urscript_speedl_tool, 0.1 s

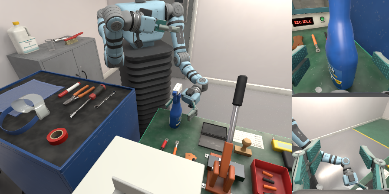R 85 141 677, 83 26 49, 51 0 -86, 79. L 125 509 595, -69 24 -68, -70 0 71, 120. Camera 580, -3 57 82, 100 5 0

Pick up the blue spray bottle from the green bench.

speedl(in_tool([0.000, 0.000, 0.000, 0.00, 0.00, 0.00]), a=5) # right
rq_move(87) # right
speedl(in_tool([-0.007, -0.004, 0.018, 0.00, 0.00, 0.00]), a=5) # left
rq_move(0) # left
